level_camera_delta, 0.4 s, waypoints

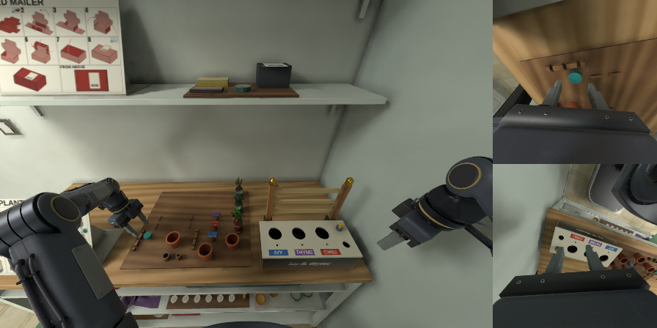R 355 387 218, -7 99 15, -90 0 -44, 41. L -460 641 416, 25 96 -7, 25 1 97, 50. Base. Camera 720, 0 59 81, 100 0 0

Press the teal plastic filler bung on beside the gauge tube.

R500500500 L512539498500500500500
